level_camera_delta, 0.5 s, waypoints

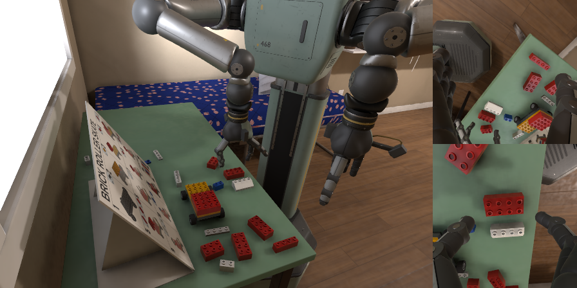R 85 463 697, 3 100 1, 92 -4 39, 78, tips 0 -49 145, 23 103 129, 0 47 147, -23 103 129. L 294 358 467, 0 100 1, -62 1 -78, 126, tips 0 76 145, 23 -74 147, 0 -74 147, -23 -74 147. Base. Camera 530, 3 50 86, 100 -5 0

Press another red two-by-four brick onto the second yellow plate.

R500519501500501500499t500500500i500500500m500500500r500500500 L500500500 B500500500
